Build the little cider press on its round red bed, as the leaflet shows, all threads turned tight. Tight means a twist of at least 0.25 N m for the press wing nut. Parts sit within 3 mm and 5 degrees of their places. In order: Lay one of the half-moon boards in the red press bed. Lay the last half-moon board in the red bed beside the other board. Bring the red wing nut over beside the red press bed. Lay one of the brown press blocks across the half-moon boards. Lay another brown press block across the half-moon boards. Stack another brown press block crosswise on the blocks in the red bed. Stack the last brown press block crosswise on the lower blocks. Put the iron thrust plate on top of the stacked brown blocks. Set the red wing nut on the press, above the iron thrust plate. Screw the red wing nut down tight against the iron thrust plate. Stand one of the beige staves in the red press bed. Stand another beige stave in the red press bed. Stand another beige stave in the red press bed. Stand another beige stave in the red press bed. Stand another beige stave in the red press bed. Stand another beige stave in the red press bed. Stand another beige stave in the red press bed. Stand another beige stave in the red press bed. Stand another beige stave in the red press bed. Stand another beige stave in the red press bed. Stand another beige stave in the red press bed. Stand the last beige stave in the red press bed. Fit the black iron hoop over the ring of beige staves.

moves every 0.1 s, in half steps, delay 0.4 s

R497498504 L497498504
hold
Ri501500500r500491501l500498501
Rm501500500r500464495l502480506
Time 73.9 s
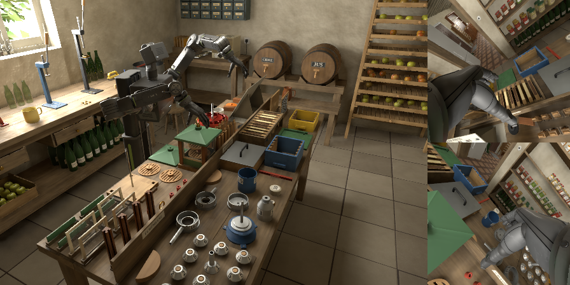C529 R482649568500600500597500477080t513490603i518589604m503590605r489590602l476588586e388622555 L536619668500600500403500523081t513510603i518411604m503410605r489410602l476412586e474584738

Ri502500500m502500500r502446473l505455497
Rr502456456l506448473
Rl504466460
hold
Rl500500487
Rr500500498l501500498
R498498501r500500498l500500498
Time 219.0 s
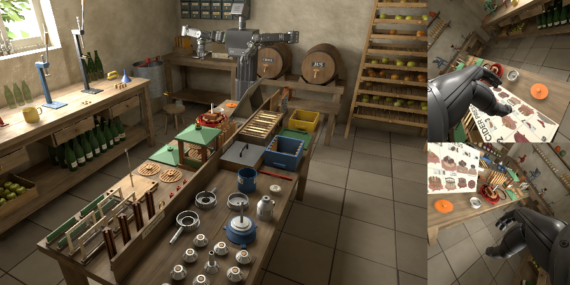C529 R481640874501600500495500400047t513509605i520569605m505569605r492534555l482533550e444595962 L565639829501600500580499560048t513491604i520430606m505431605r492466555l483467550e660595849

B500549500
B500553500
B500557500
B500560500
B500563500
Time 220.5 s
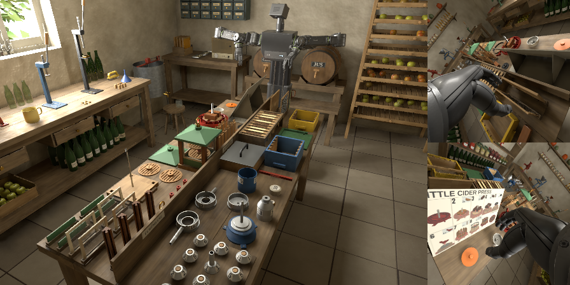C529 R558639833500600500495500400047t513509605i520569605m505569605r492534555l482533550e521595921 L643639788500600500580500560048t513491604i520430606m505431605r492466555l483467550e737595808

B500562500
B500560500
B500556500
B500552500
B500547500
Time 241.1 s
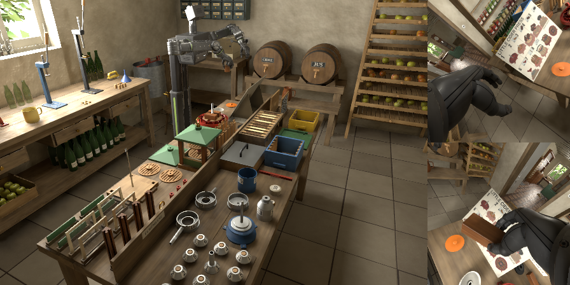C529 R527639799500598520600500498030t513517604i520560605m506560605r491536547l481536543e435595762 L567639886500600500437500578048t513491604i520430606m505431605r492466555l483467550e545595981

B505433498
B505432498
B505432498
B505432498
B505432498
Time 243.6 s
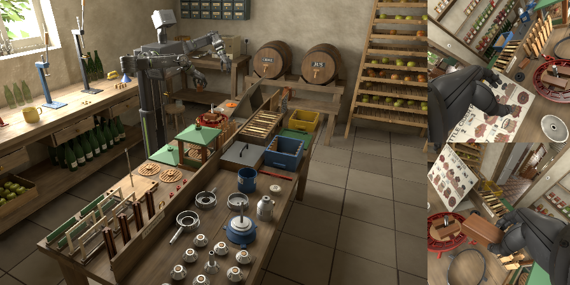C529 R480639688501598520600500496030t513517604i520560605m506560605r491536547l481536543e387595651 L522639774500600500439500579048t513491604i520430606m505431605r492466555l483467550e502595868

R490544548503510500500
R485564566503514500500
R481580583503518500500
R481588591503520500500
R482592595506522500500
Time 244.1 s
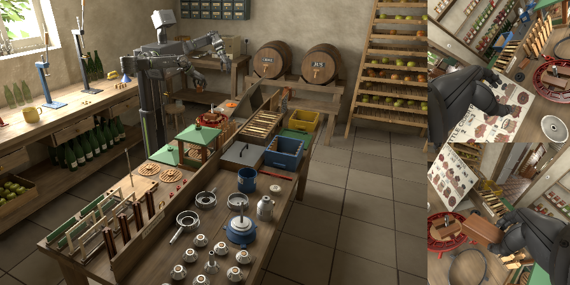C529 R480641689501598520600500494030t513517604i520560605m506560605r491536547l481536543e387595651 L522639773500600500439500579048t513491604i520430606m505431605r492466555l483467550e502595868

R489594597506522500500
R503594595506522500500e624540511
R517594593504522499500e641554523
R532594591506524497500e649564535
R539596589506524497500
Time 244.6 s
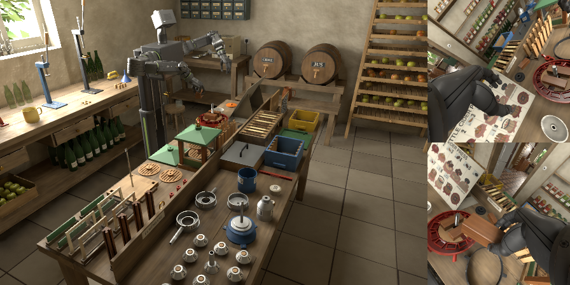C529 R477658705503598522598501482030t513517604i520561605m506560605r491536547l481536543e396598650 L522639773500600500439500579048t513491604i520430606m505431605r492466555l483467550e502595867

R543594585506522497500
R542590578504520499500
R537582561504516499500
R528572542501512499500e556562546
R520556522501508499500e531540528
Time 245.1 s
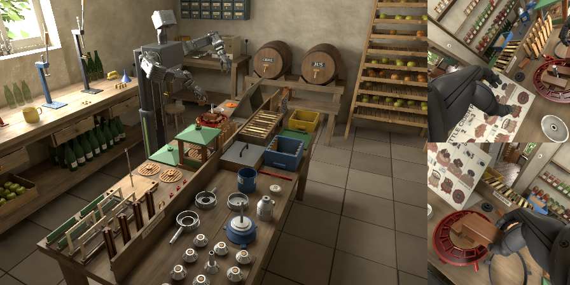C529 R482677722506597524594502467030t513517605i520561605m506560605r491536547l481536543e421608654 L522639773500600500439500579048t513491604i520430606m505431605r492466555l483467550e502595867

R511538509
R504522502t501522494i498488497
hold
hold
hold
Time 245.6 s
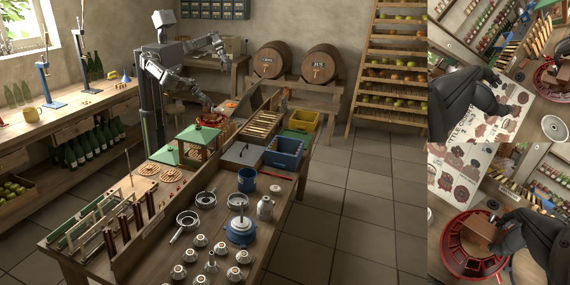C529 R488691732508597525591503458030t514517605i520561605m506560605r491536547l481536543e437622664 L522639774500600500439500579048t513491604i520430606m505431605r492466555l483467550e502595868

hold
hold
hold
hold
R497498497
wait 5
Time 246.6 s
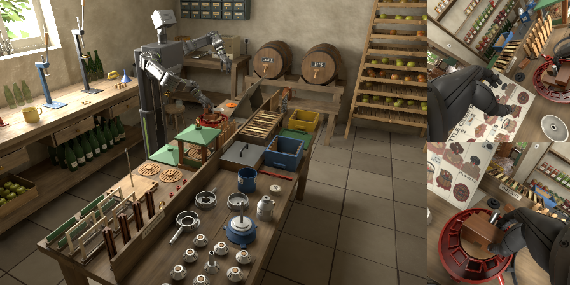C529 R489693732509596525591502458030t513517604i519561605m506560605r491536547l481536543e438624665 L522639774500600500439500579048t513491604i520430606m505431605r492466555l483467550e502595868

R499500501499500499500
R501504501497500497500
R501508501
R501510501497500497500
R499510501
R499508501
R497506500499500499500
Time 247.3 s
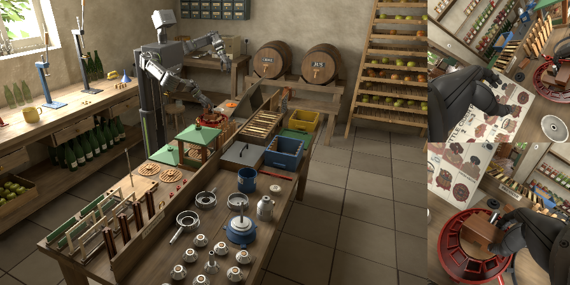C529 R489694732510597524591501458030t513517604i519561605m506560605r491536547l481536543e438624665 L522639774500600500439500579048t513491604i520430606m505431605r492466555l483467550e502595868

hold
R497500500
hold
hold
R497500500t501512498i500494499m499495499 L500510489t500505500i500494500m500494500
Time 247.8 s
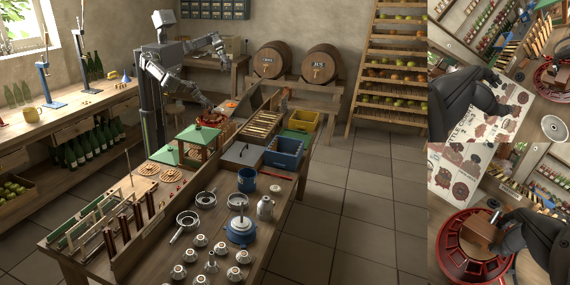C529 R490696732511597523591500458030t513517604i519561605m506560605r491536547l481536543e439626666 L522639774500600500439500579048t513491604i520430606m505431605r492466555l483467550e502595868

Rt501500500i500499500m500499500 L504522475497498500500t500511500i500489500m500488500
Rt500499500i500501500m500501500 L510546452496496501500t500516500i500484500m500484500
R497498500t500499500i500502500m500502500 L516566431493496501500t500515499i500486499m500485500
R497492500t500499500i500502500m500502500 L519582414493496501500
R499482499t500498500i500503500m500503500 L522592403490494501500i500497499
R497464497t500493500i500506500m500506500r500499503l500499503 L524596399489494500500
R495448491500496500500t500498500i500502500m500503500e492460486 L523600398489494500500e547542394
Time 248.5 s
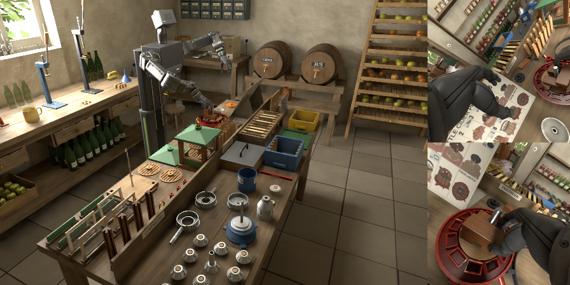C529 R490696732511597522591500458033t513515605i520561605m506561606r491536547l481536543e439626666 L523642771500600499439500579069t513501605i520420606m505420606r492466555l483467550e504595865

R490442471496484501500t500494500i500506500m500506500r500498506l500499503e473442471 L523600398489494500500e540548393
R481444447491470502500t500495500i500506500m500506500r500500503l501498503e447426454 L523600398489494500500
R472454414487450504500r500500503l501498503e408416438 L523600398489494500500
R465462388486436505500r500500502l501499503e380412437 L523600395489494500500
R459466372484426504500e355420440 L523600395489494500500
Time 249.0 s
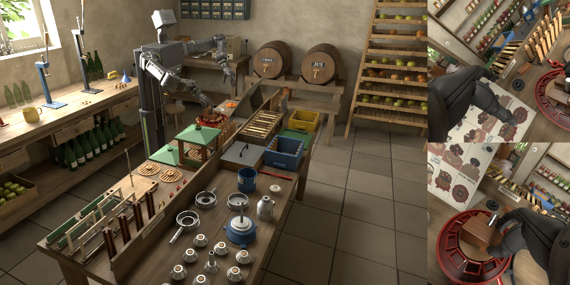C529 R490691732511597523591500458043t513510605i520567605m506567606r491535549l481535545e438624665 L528659753499600494436504577081t513510603i520413605m505411606r492466555l483467550e514600848

R456468367484424501500r500500502e348436453 L524600396489494500500
R457470368485422498500r500500501l500500501e360450469 L524598399489494500500
R459474372483422496500e376462481 L524598402489492500500
R463486377485424492500r500499501e399482490 L524598402487492498500
R467502384485428489500e420510495 L525598403487492498500
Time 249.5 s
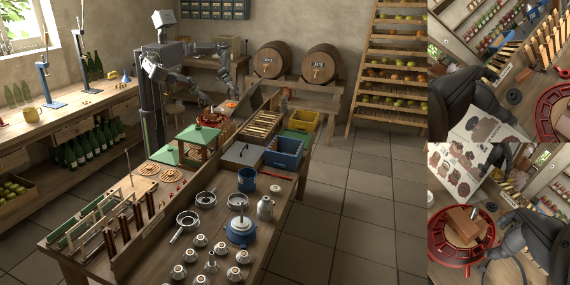C529 R485683716501599516599501489054t513506605i520573605m506572606r491535554l482533549e421608654 L534679733498599488433508574081t513510603i520413605m505411606r492466555l483467550e519611827

R474514407488440490500e436530496 L523594413
R480522431489452491500 L519588429492496500500
R486516461 L512570451493496498500
R492510483 L507550472
R496502496499492499500 L503530489
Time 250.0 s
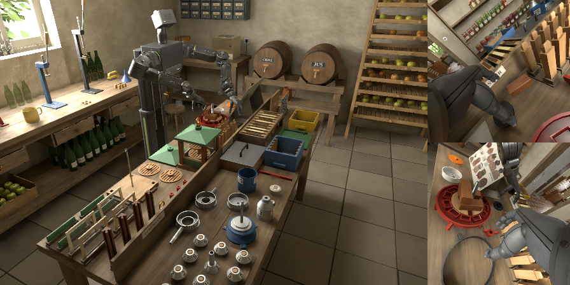C529 R476680690497600505592501539054t513506605i520573605m506573606r491534555l482533550e397602650 L539698713498598481430512570081t513510603i520413605m505411606r492466555l483467550e516626806

hold
hold
hold
hold
hold
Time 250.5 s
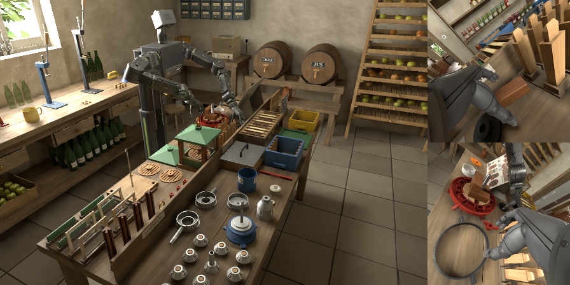C529 R474683681500600501582499557054t513506605i520573605m506573606r491534556l482533550e391607650 L541711703499597477428515568081t513510603i520413605m505411606r492466555l483467550e509637794

hold
hold
R500498506
R500498508 L498498504
hold
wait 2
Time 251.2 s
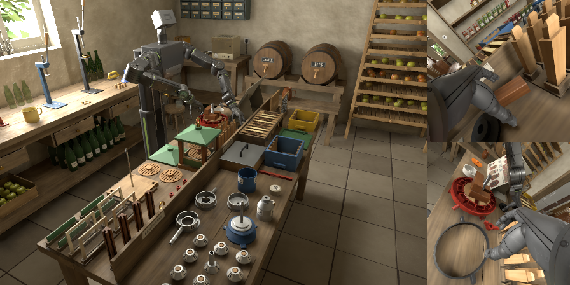C529 R474683681500600501582499558054t513506605i520573605m506573606r491534556l482533550e391607650 L541712702499597477428516568081t513510603i520413605m505411606r492466555l483467550e509638793

hold
L500502503
L501508501
L500518500
L499526499
L499532499
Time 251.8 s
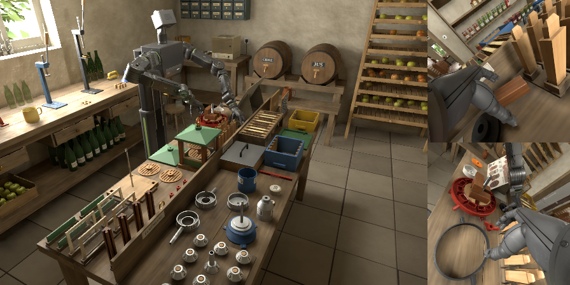C529 R474683681500600501582499558054t513506605i520573605m506573606r491534556l482533550e391607650 L541712702499597477428516568081t513510603i520413605m505411606r492466555l483467550e509638793

L500532500
L500528503500498500500
L498522504
L494512505
L493506510
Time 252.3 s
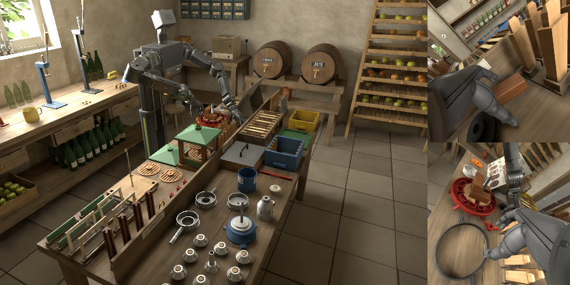C529 R474683681500600501582499558054t513506605i520573605m506573606r491534556l482533550e391607649 L542717702499597477428516568081t513510603i520413605m505411606r492466555l483467550e507640791

L485502514
L481500520i500498499
L476500524i500497499
L475498526
L478498523i501497499
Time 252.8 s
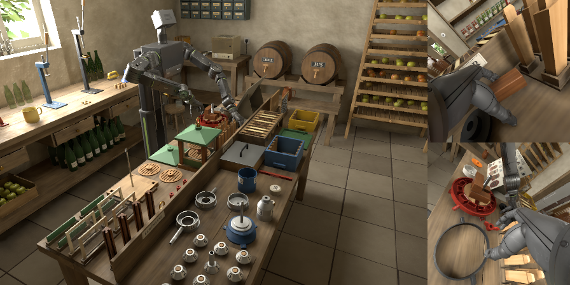C529 R474683681500600501582499558054t513506605i520573605m506573606r491534556l482533550e391607649 L541720702499597477428515567081t513510603i520413605m505411606r492466555l483467550e505643790

L484498518t500493501i501500500m500503500
Lt500487501m500508499
L497498506501502501500t500485501i500502501m500511500
L503498500501502504500t499488500m500512500e504484483
L506498497504502507500t499495500m500512500
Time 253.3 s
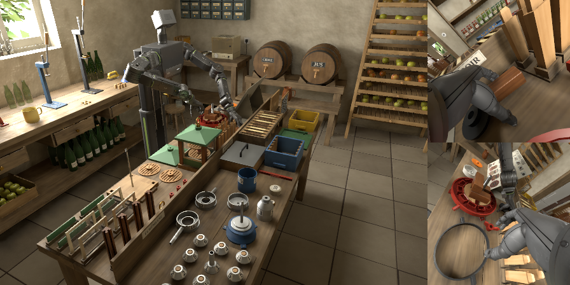C529 R474683681500600501582499558054t513506605i520573605m506573606r491534556l482533550e391607649 L537720706500597477428516567081t513510603i520409604m505411606r492466555l483467550e506645796

L507498496504500507500t500496500i499503501m500502500
L510498496504500507500t501488499i499509502m500505499r500500499l500500499
L509498495504500507500t501480498i499514502m500507499r500500497l500500498
L512496495505500509500t501477496i500514502m500511499
L509496495505502509500t499508501i501499499m500501501r500500501l500500501
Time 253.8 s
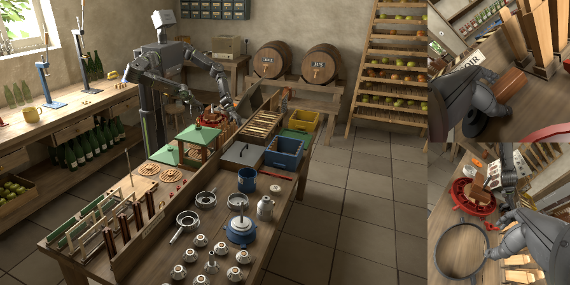C529 R474683681500600501582499558054t513506605i520573605m506573606r491534556l482533550e391607650 L537721706497598478428513568063t512494604i520411604m505426605r492466555l483467550e507643796

L509496495505502509500i501500499
L512496495504500507500i500504498
L512496495504500507500i500507499
L510496496504500507500
L509496495504500507500
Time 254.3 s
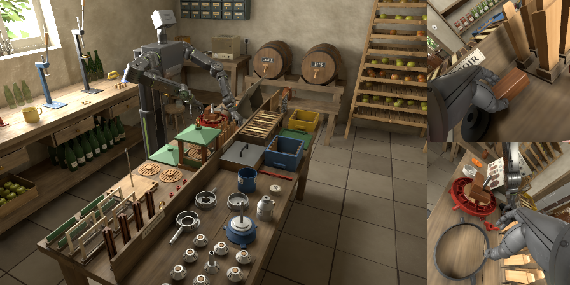C529 R474683681500600501582499558054t513506605i520573605m506573606r491534556l482533550e391607650 L539721705491598482428507569041t513481604i520424607m505431605r492466554l482467549e507640790

hold
hold
hold
hold
hold
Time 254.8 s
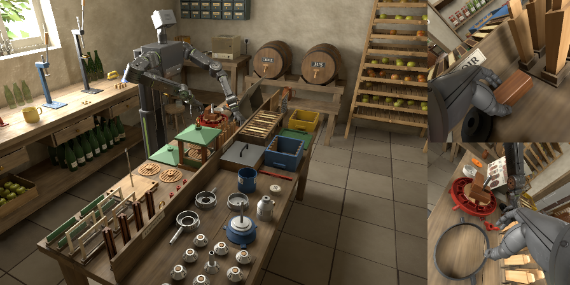C529 R474683681500600501582499558054t513506605i520573605m506573606r491534556l482533550e391607650 L542720703486598485428501569050t512492605i520429605m505430606r492466555l482467550e505638785

hold
hold
hold
L496496504
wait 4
L496496504500498500500
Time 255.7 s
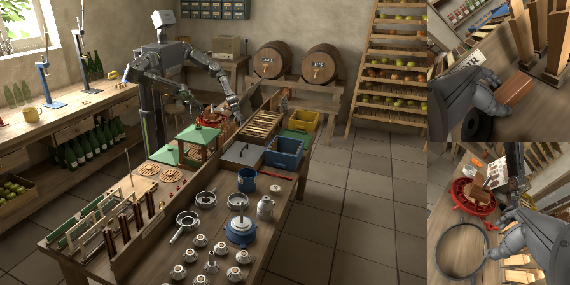C529 R474683681500600501582499558054t513506605i520573605m506573606r491534556l482533550e391607650 L542720703486598485427500569050t512492605i520429605m505430606r492466555l482467550e504638784

L494496505500494500500
L493498507500486500500
L490498507500478500500
L490498507500474500500
L490498507500472500500t500499500i500503500m500503500
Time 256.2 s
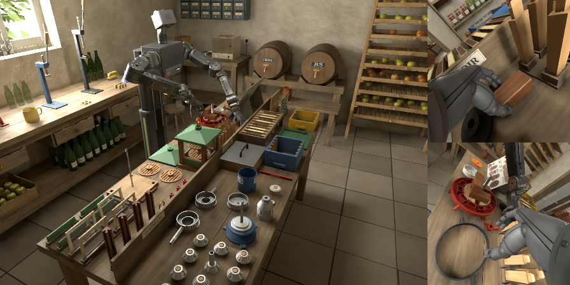C529 R474683681500600501582499558054t513506605i520573605m506573606r491534556l482533550e391607650 L542720703486598485427500569050t512492605i520429605m505430606r492466555l482467550e504638784

L491496505499476499500t500497500i500505500m500505500
L493498507499482499500i500505500m500505500
L494498505499488499500t500497500i500505500m500506500
L496498504500494500500t500497500i500505500m500506500
Lt500496500i500505500m500506500
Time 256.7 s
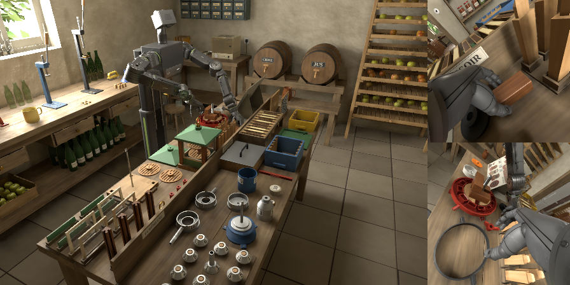C529 R474683681500600501582499558054t513506605i520573605m506573606r491534556l482533550e391607650 L540720703488598483418500557048t512492605i520431605m505431606r492466555l482467550e505637785

Lt500496499i500505500m500506499
Lt500495499i500505500m500506499
Lt500499500i500505500m500501500
Lt501494499i500501499m500502499
Lt501485498i499504499m500506498r500500498l500500498
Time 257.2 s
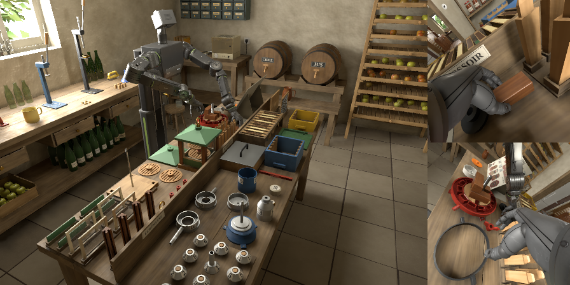C529 R474683681500600501582499558054t513506605i520573605m506573606r491534556l482533550e391607650 L540720704489598482414500552035t512487605i520439605m505440606r492466555l482467550e505637785

Lt502476495i499508498m499510497
Lt502476494i499510497m499511496r500500497
Li499512497m499513496l501500498
Lt502477494m500513495r500500498
Lr500500498l501500498
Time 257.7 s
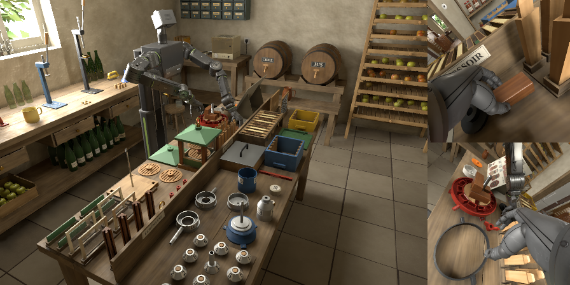C529 R474683681500600501582499558054t513506605i520573605m506573606r491534556l482533550e391607650 L540720704489598482414500552032t512485604i520440605m506441605r492466554l482467549e505637785

Lr500500498l500500498
hold
Lr500500498l500500498
L498496504
L498490504
L497482506r500499498l500499499
L491466511
L481452520500498500500
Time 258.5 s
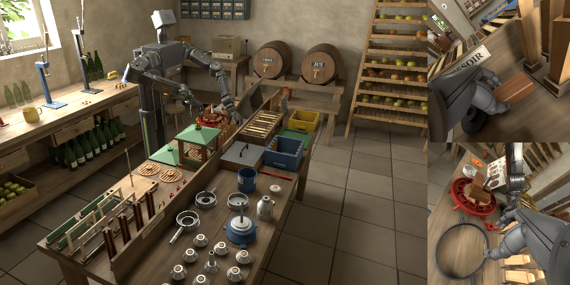C529 R474683681500600501582499558054t513506605i520573605m506573606r491534556l482533550e391607650 L540720704489598482414500552031t512485605i520441605m506442605r492466550l482467545e505637785

L464436538
L444428557500496500500m499512496r499499499l500499499
L428424575500496500500
L414422587500494500500
L407420594499494501500e531460593
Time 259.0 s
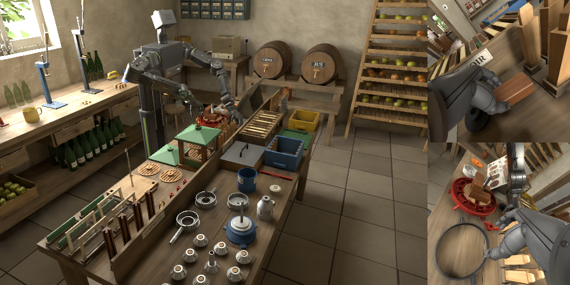C529 R474683681500600501582499558054t513506605i520573605m506573606r491534556l482533550e391607650 L539716705489598482414500551031t512485605i520441605m506442605r492465548l482466544e508635788

L405420595499494501500e525460589
L407426594501494501500e518462579
L411434590501494501500e513468570
L423456576e506484554
L438478560e503494538
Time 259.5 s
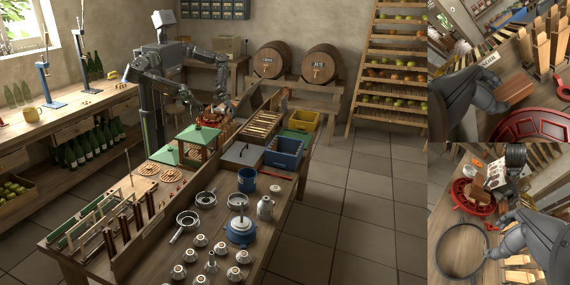C529 R474683681500600501582499558054t513506605i520573605m506573606r491534556l482533550e391607650 L526702718491598482413501548031t512485605i520441605m505442605r491465547l482465543e516627805

L457500539e499506520
L473512524e498508507
L487512512
hold
hold
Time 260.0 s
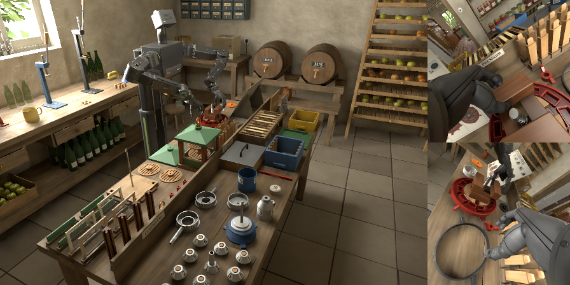C529 R474683681500600501582499558054t513506605i520573605m506573606r491534556l482533550e391607649 L510691733491598481411501545031t512485605i520441605m505442605r491465547l482465543e519621818

hold
hold
hold
hold
L501500501
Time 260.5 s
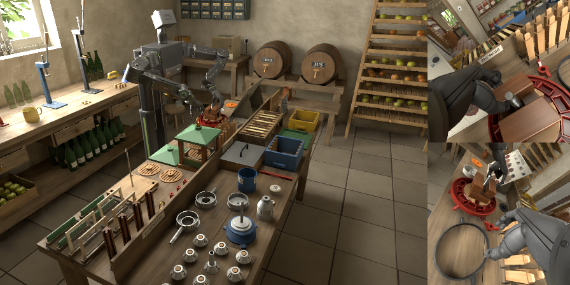C529 R474683681500600501582499558054t513506605i520573605m506573606r491534556l482533550e391607649 L507693736491598482411500545031t512485605i520441605m505442605r491465547l482465543e518622819

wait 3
L499500501497500500500
L500502503
L501506501494502500500
L503508503494504500500
L501510504
L501510504496502501500
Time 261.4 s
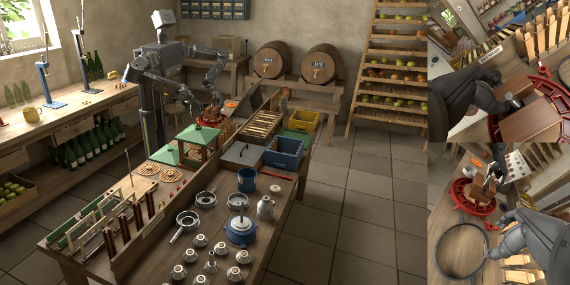C529 R474683681500600501582499558054t513506605i520573605m506573606r491534556l482533550e391607650 L507693736491598482411500545031t512485605i520441605m505442605r491465547l482465543e518623819

L500508503
hold
L499502501
hold
hold
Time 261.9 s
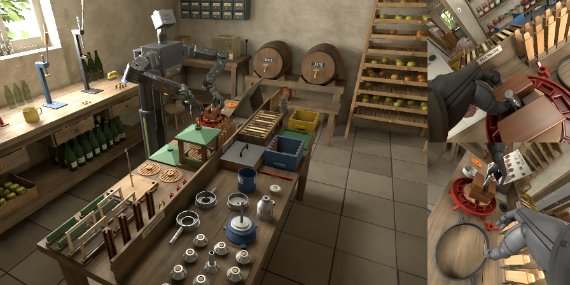C529 R474683681500600501582499558054t513506605i520573605m506573606r491534556l482533550e391607650 L508695736490597479412501547031t512485605i520441605m505442605r491465547l482465543e518624821

R512502510500504500500e517510498 Lt501482496i499509498m500509497r500499500
R532506520500506500500e537512499 Lt500494499i499503499m500503499r500499500
R562510535499512501500e571510500 Lt500501500i500499500m500499500r500501500
R590516548500518500500 Lt500501500i500499500m500499500r500501500
R612520560499524499500 L500492503t500502500i500498500m500498500
R625520568499526499500 L500482503t500502500i500498500m500498500
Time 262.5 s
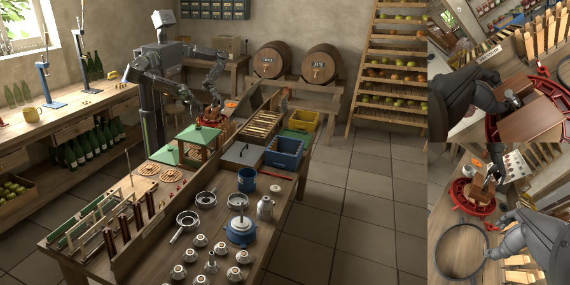C529 R475683682500600501582499557054t513506605i520573605m506573606r491534556l482533550e392607649 L508696736490597479412501547031t512485605i520441605m505441605r491464547l482465543e518625821

R631522572499528499500 L500464506500502500500t500505500i500494500m500493500r500500501l500501501
R634522575500528497500 L500450508501506499500i500493500m500492500r500501503e507462513
R634522575500528497500 L506442521503520497500t500502500r500501506l500502504e506446530
R634522575500528497500 L513444537506536495500
R634522575500528497500 L522450559510558493500
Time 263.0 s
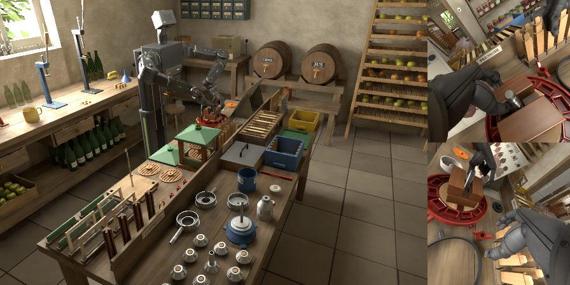C529 R493687691499600500589500546054t513506605i520573605m506573606r491534556l482533550e410609651 L508695735490597479412501547037t512488605i520438605m505438606r492465547l482465543e518625822

R634522575500528497500 L528458578515576489500r500500502l501501502
R636522574499528499500e616544605 L532462591515588486500r500500502l501501502
R634522572499528499500e611540618 L533466598515594484500e475412597
R629522569499528499500e601538627 L534472599511594482500r500500502l500500501e470424585
R619520564500526497500e588540634 L534480599508592482500l500500501e464440576
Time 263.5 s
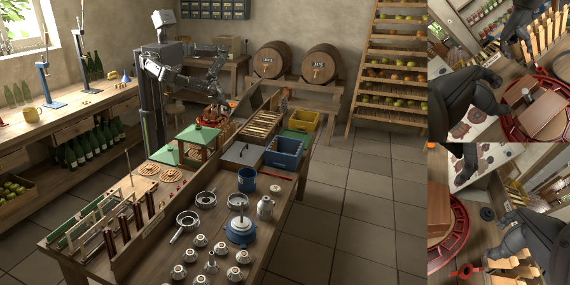C529 R520692704499600501596501529054t513506605i520573605m506573606r491534556l482533550e436615662 L510685742489598485423501564047t512491605i520432605m505431606r492466553l482467547e519615829

R597516552500522497500 L538490601504578483500e463472581
R573512541500516497500 L542500605501562486500l500499501e457512592
R544506525 L542510611499540490500e446548604
R522502512497506497500 L539516613499524496500e440564604
L533516600
